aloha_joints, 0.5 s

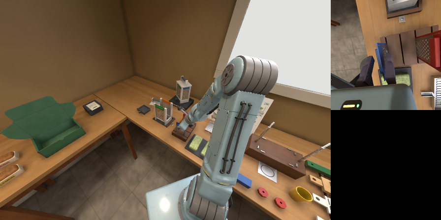R joints 42 24 20 133 57 24 52, 465 -94 134, 40 31 -86, 61 -79 0, 27. Torso joints 510. Base. Head -17 41. Camera 21 159 706, 72 -22 -66, -30 -95 0
[0.726, 0.425, 0.349, 2.315, 1.002, 0.416, 0.916, 0.38, 0.510, 0.000, 0.000, 0.000, -0.303, 0.718]

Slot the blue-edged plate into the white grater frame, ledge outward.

[0.729, 0.428, 0.354, 2.318, 1.014, 0.409, 0.906, 0.00, 0.510, 0.000, 0.000, 0.000, -0.303, 0.718]
